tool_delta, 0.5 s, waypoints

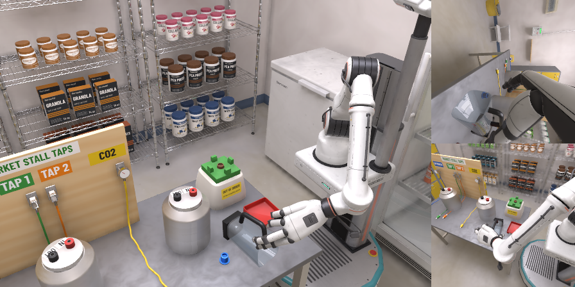R 198 951 885, -51 67 55, -74 -2 -67, 136, tips 21 -16 175, 34 148 177, 9 149 178, -14 57 94, -31 56 85. Base. Camera 1120, 0 56 83, 100 0 0

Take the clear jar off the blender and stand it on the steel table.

R549499516500462499500t500501501i500500500m500500500r500500500l501500499 B500500500
